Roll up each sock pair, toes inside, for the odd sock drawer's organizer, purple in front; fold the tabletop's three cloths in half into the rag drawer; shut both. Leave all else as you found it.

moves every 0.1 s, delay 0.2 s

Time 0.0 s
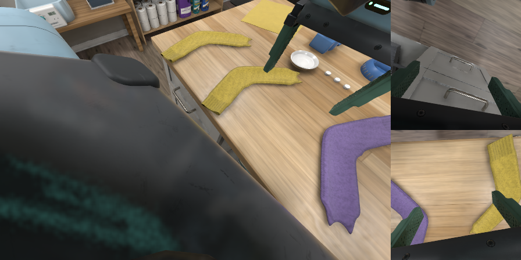C565 R543544289500600500432500573110e588501228 L478638299500600499432501573110e407608283 E547565

hold
E490493
E466475
E433450
E400425
E379409
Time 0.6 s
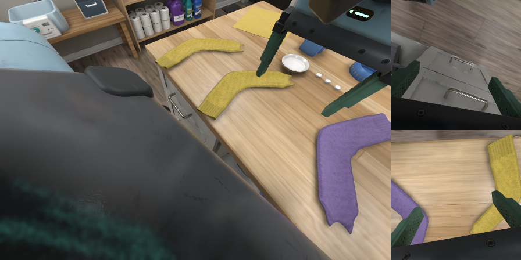C562 R539545291500600500426500568110e588502233 L473639296500600499427501568110e404608275 E543562

E373405
E384414
E411434
E446460
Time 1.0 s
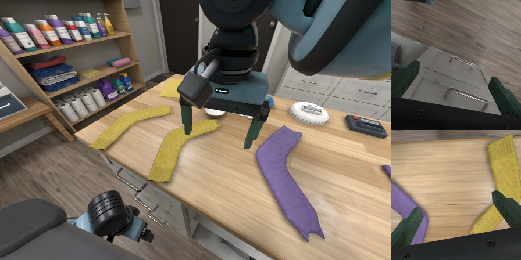C538 R502553297500600500402500518110e575511274 L444647266500600499402501518110e396617211 E511538

hold
hold
hold
hold
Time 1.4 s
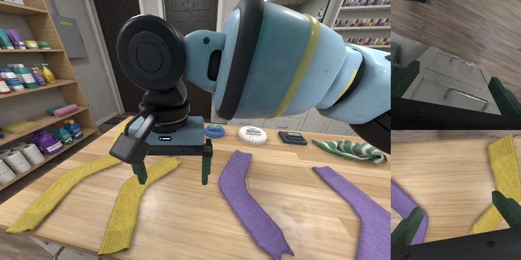C530 R490556295500600500400500500110e565514286 L438650254501600499400501500110e401620191 E500530

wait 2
E497501
E480505
E450511
E415519
E388525
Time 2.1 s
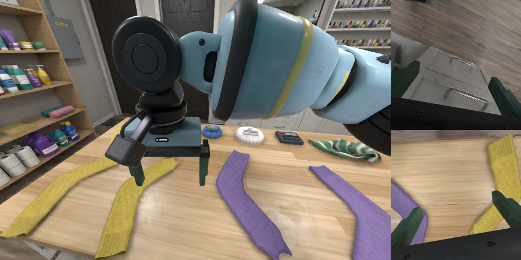C530 R488556294500600500400500497110e563514288 L438650252501600499400501498110e402620189 E499530

E375528
E381526
E403521
E439513
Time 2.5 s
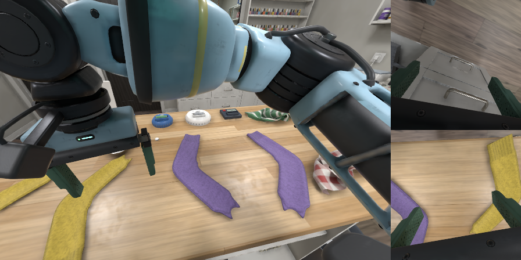C535 R462554284500600500410500457110e533511309 L433648225501600500410501457110e425618153 E475536

hold
hold
hold
hold
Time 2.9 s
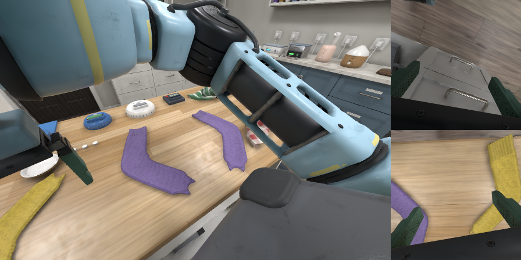C540 R445552269500600500429500429110e504510316 L437647204501600500429501430110e455616133 E455540

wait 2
E499500
E484496
E455488
E422478
E398471
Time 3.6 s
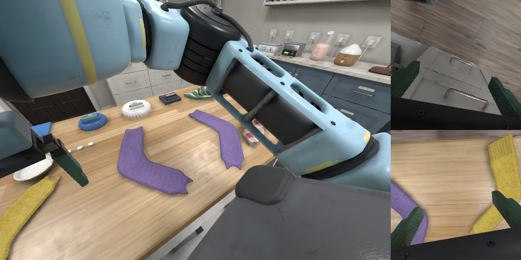C540 R444552268500600500431500428110e502510316 L438647202501600500430501428110e456616132 E454540

E392469
E406473
E437482
hold
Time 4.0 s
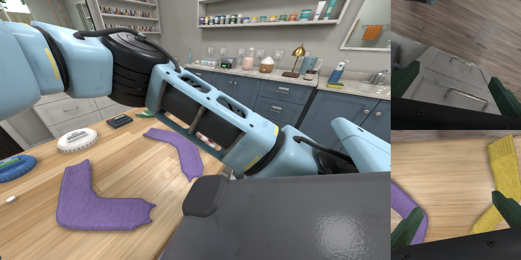C533 R433555239500600500467500405110e465513307 L454649177501600500467501406110e501619121 E429533

hold
hold
hold
hold
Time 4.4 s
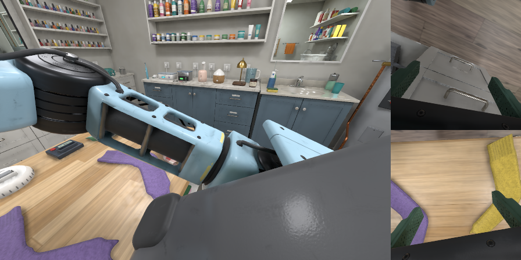C530 R431556228500600500483500401110e453514301 L463650170501600500482501402110e518620122 E420530

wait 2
E507500
E522500
E544500
E567500
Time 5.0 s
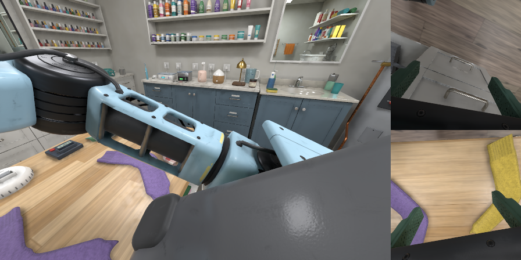C530 R432556230500600500480500402110e455514302 L461650171501600500480501402110e515620122 E422530

E590500
E613500
E632500
E649500
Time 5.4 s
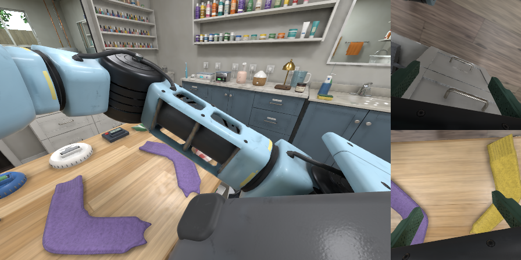C530 R437556253500600500448500415110e484514313 L445650188501600500447501415110e478620123 E442530

E662500
E673500
E680500
E682500
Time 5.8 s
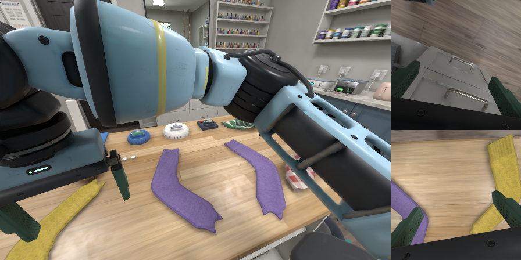C530 R468556287500600500406500467110e542514304 L433650232501600499406501467110e418620161 E481530

E681500
E676500
E667500
E655499
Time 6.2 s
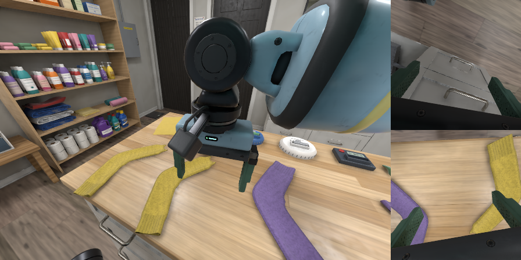C530 R521556292500600500410500544110e585514252 L457650278500600499410501544110e396620239 E526530

E640499
E622500
E601500
E578500
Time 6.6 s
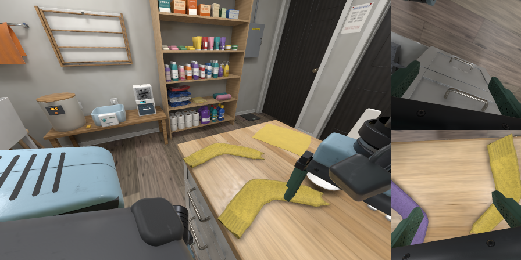C530 R553556271500600500448500586110e585514202 L492650294500600499449501586110e419620294 E559530

E553500
hold
hold
hold
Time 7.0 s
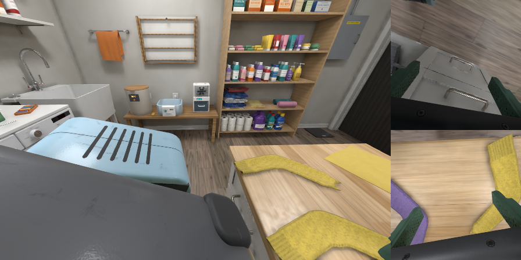C530 R565556250500600500481500598110e571514175 L515650293499600499481501598110e447620318 E579530

hold
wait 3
B498500499
B491500496
B479500491
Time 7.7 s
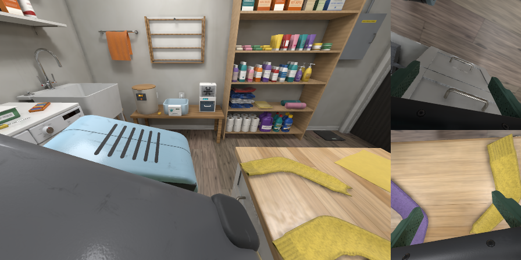C530 R566556249500600500482500598110e570514174 L516650293499600499482501598110e448620318 E580530

B465500485
B453501480
B445501476
B440502474
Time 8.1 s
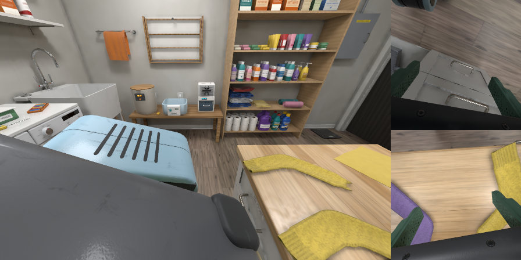C530 R565556249500600500482500598110e567514172 L516651293499600499482501598110e446620318 E580530

B439502474
B440501474
B445501476
B452501479
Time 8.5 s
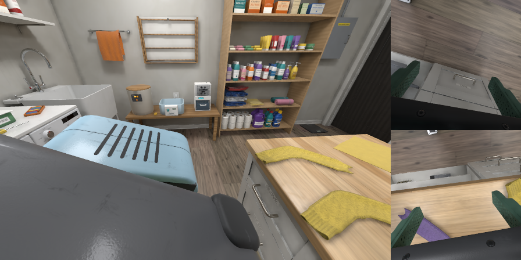C530 R566556249500600500482500598110e567514172 L516650293499600499482501598110e446620318 E580530

B464501484
B476500489
B489500495
hold
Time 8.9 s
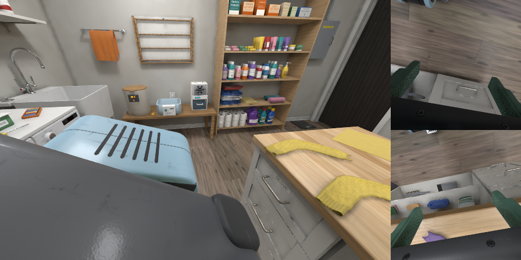C530 R566556249501600500482500598110e570514173 L517650293500600499482501598110e448620318 E580530

hold
hold
hold
hold
